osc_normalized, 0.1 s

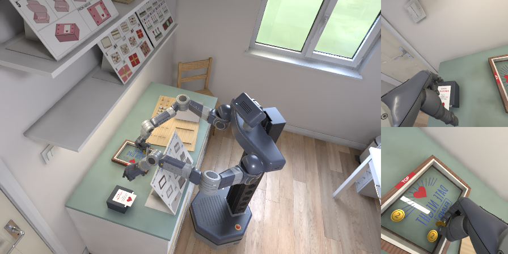R 601 -265 32, -31 21 -93, 77 -52 -37, 2, tips 15 33 125, 16 56 126, 6 43 68, -10 41 59, -22 40 53. L 691 43 202, 1 -14 -99, -100 8 -2, 64, tips 15 7 125, 15 -101 125, 6 -44 74, -9 -40 66, -21 -40 60. Base. Camera 694 877 1422, -24 -67 -70, -96 25 9

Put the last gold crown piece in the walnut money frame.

[0.000, 0.000, 0.000, 0.000, 0.000, 0.000, 0.96, 0.000, 0.000, 0.000, 0.000, 0.000, 0.000, 0.000, 0.000, 0.000, 0.000, -0.008, 0.013, 0.004, -0.004, 0.011, 0.000, 0.000, 0.000, 0.000, 0.000, 0.000, -0.32, 0.000, 0.000, 0.000, 0.000, 0.000, 0.000, 0.000, 0.000, 0.000, 0.000, 0.000, 0.000, 0.000, 0.000, 0.000, 0.000, 0.000, 0.000]
